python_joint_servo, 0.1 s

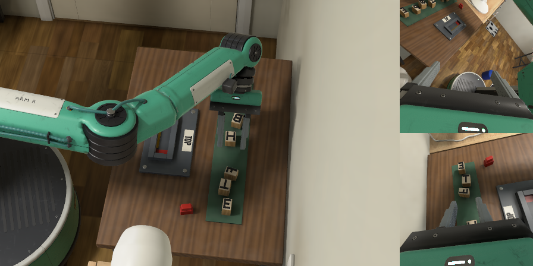R joints 86 28 -99 62 -114 115 142, 697 -368 73, -25 -64 -73, -93 35 0, 40. L joints 59 32 -39 107 -75 88 -7, 523 56 241, -18 -75 -63, -92 -9 38, 110. Torso joints 579. Base. Camera 425 -1118 1340, 14 52 -84, 97 -25 1
right.servo_j([1.509, 0.495, -1.719, 1.091, -1.986, 2.003, 2.471])
right.gripper.move(0.040)
left.servo_j([1.035, 0.555, -0.675, 1.868, -1.312, 1.537, -0.116])
left.gripper.move(0.110)
torso.move(0.579)
base.move(0.000, 0.000, 0.000)

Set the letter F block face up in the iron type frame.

right.servo_j([1.547, 0.491, -1.800, 1.003, -1.867, 1.987, 2.531])
left.servo_j([1.035, 0.555, -0.675, 1.867, -1.312, 1.537, -0.117])
